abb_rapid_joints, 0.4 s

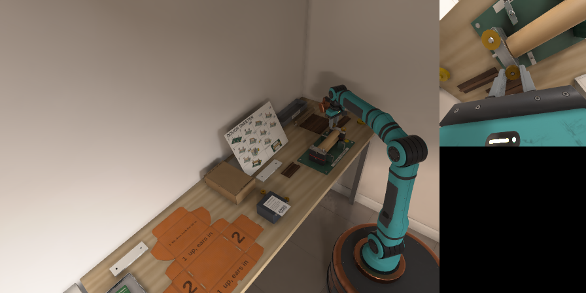R joints 53 3 93 0 83 -17, 441 -507 127, 0 0 -100, 59 81 0, 29. Base. Camera 349 1047 1269, 39 -66 -64, -90 -41 -13
MoveAbsJ [53.2,3.3,93.2,-0.1,83.1,-16.9], vmax, fine, tool0;
g_MoveTo 28.9;
Set_base [0.0,0.0,0.0];

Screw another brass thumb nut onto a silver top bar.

MoveAbsJ [53.1,3.4,93.2,-0.2,83.3,39.7], vmax, fine, tool0;
g_MoveTo 23.0;
